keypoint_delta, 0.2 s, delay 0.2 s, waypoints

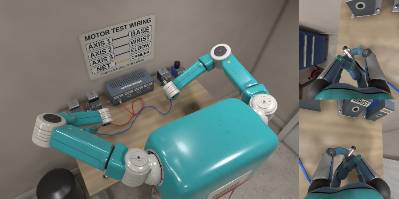R 151 978 875, 16 79 59, 97 0 -25, 10, tips 0 -14 121, -17 0 77, 0 9 120, 11 0 99. L -323 991 619, -60 79 13, 23 2 97, 9, tips 0 15 122, -17 0 77, 0 -8 119, 11 0 98. Base. Camera 1048, 1 76 65, 100 -2 0

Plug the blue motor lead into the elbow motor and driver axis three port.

R463496472467500498449501514t500507496i500500502m500488493r504500493 L483501499521499532514500554t500493497i500500502m500511493r504500495 B500500500
